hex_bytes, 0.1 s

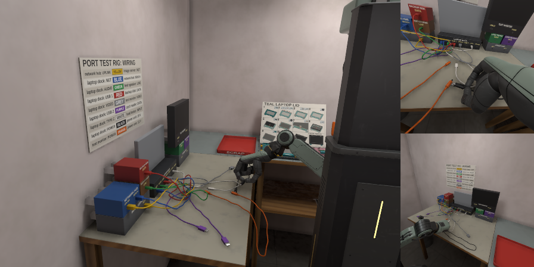R 195 512 1039, -28 90 -33, -83 -6 56, 0, tips 22 45 128, 25 63 131, 8 54 76, -13 51 68. Base. Camera 545, 0 27 96, 100 -1 0

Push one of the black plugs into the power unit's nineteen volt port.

800800800800800800FFB800800800800800800800800800800800800800800800
